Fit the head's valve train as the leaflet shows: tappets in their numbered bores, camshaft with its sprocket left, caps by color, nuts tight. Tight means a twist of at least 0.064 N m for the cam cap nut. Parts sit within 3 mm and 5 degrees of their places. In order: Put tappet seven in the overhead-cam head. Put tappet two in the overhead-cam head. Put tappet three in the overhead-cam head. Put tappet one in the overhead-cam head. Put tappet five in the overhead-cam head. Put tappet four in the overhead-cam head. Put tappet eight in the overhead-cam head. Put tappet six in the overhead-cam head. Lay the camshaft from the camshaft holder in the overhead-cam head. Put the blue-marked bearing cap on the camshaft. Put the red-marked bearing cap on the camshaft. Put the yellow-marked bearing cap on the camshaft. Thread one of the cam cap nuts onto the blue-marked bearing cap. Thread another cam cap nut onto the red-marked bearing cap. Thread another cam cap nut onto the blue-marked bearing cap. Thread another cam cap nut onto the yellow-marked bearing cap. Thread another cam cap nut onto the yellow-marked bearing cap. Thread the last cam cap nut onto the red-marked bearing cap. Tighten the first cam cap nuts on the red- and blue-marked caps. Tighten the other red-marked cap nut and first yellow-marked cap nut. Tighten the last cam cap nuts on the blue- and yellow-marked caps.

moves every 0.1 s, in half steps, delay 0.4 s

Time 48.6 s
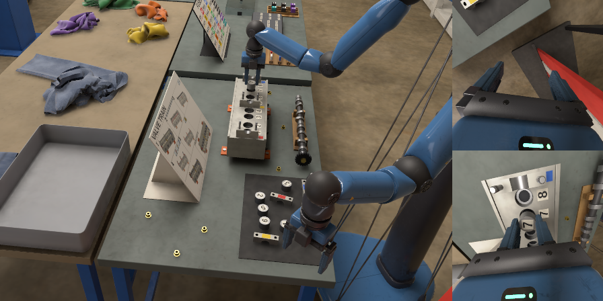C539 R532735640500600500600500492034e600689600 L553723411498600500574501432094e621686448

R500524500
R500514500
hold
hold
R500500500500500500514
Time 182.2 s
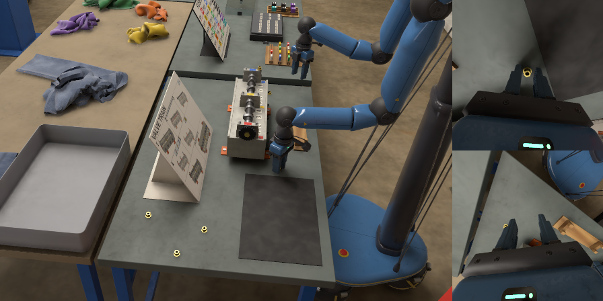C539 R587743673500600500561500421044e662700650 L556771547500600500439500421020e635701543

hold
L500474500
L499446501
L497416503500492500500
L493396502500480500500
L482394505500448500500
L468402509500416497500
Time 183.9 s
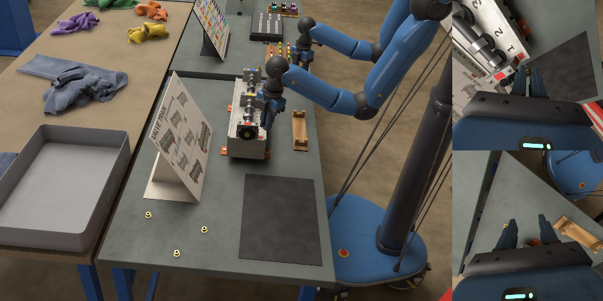C539 R587743673500600500561500421044e662700650 L539726552493600501574506433012e618697545

L460500512509392492500
L462502512506392490500
L464504511505394488500
L467508510502400489500
L472510510501420493500
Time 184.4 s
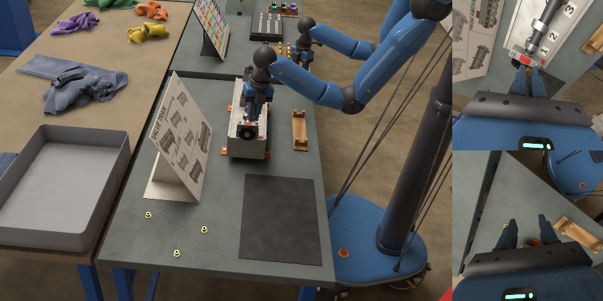C539 R587743673500600500561500421044e662700650 L527721556491600501595508529012e607693547

L481512507500444500500
L490508502499472501500
L500502500500492500500
hold
hold
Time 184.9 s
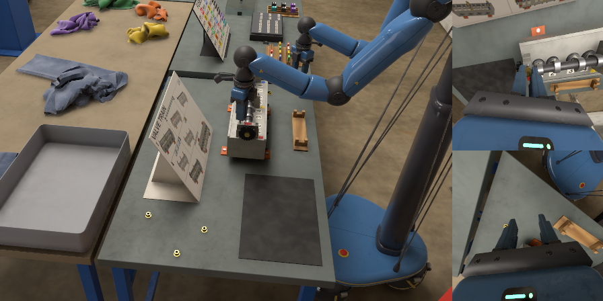C539 R587743673500600500561500421044e662700650 L518723559500600501539499592012e595686549

L501502499
L501506499
L501510499
L503512500500506500500
L503506500500548500500
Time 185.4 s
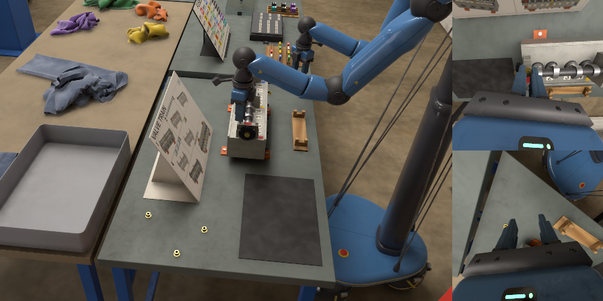C539 R587743673500600500561500421044e662700650 L518724559500600500531500595012e594686549

L501502499499592501500
L500502500500612500500
L500502500500616500500
L500502500500616500500
L499502499500616500500
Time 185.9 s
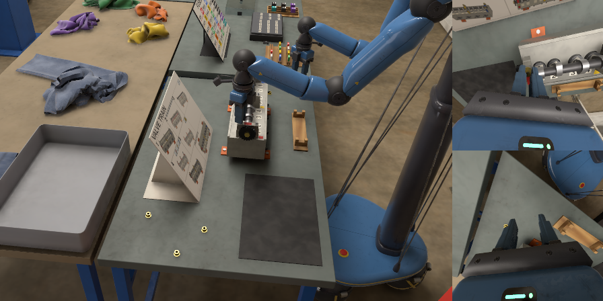C539 R587743673500600500561500421044e662700650 L518726559500600501554500584012e595687549

L499502499500616500500
L499502499500616500500
L499502499500616500500
L499502499500616500500
L499502499500616500500
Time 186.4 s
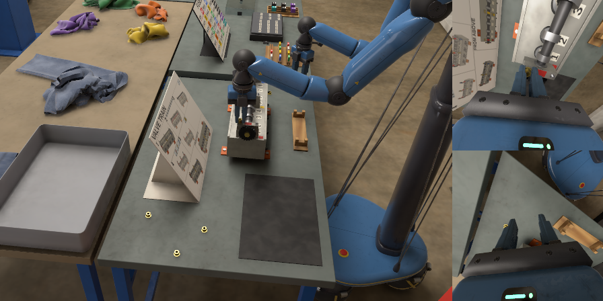C539 R587743673500600500561500421044e662700650 L518726559500600500600500491012e595686549

L500502500500616500500
L500502500499616501500
L500502500499616501500
L500502500500616500500
L500502500499616499500
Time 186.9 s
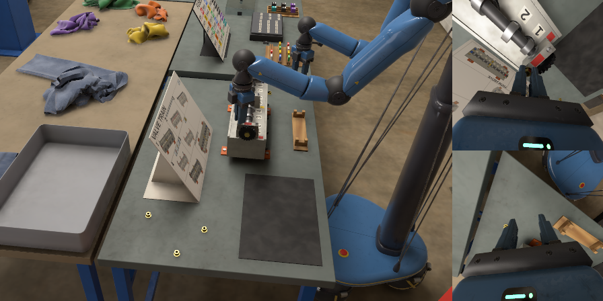C539 R587743673500600500561500421044e662700650 L518726559500600500537500407012e595686549

L500502500500616500500
L500502500500616500500
L500502500500616500500
L500502500500616500500
L500502500500616500500
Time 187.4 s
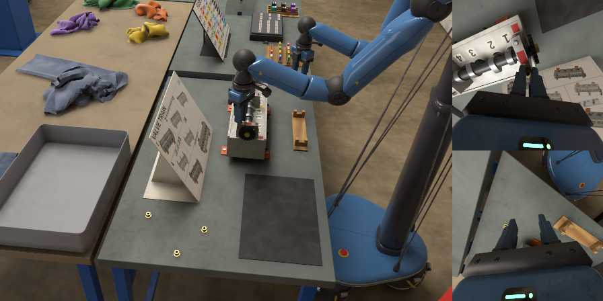C539 R587743673500600500561500421044e662700650 L518726559500600500442500418012e595686549

L500502500500616500500
L500502500500616500500
L500502500500616500500
L500502500500616500500
L501502499500610500500
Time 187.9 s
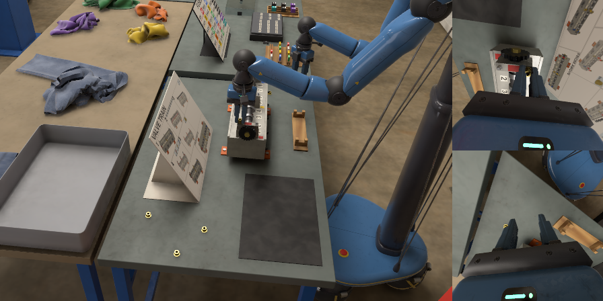C539 R587743673500600500561500421044e662700650 L518726559500600500403500525012e595687549

L501502499500586500500
L501502499500558500500
L500502500500528500500
L500502500500508500500
hold
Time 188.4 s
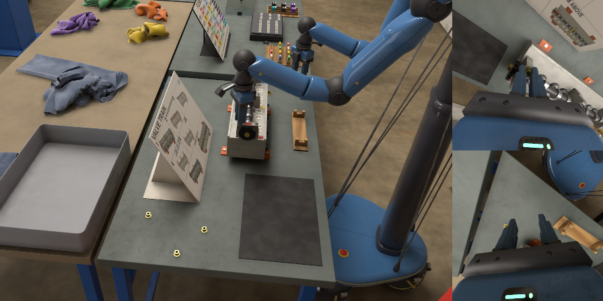C539 R587743673500600500561500421044e662700650 L518726559500600500474500597012e595687549

hold
L501502499500500500514
L501502499500500500507
hold
hold
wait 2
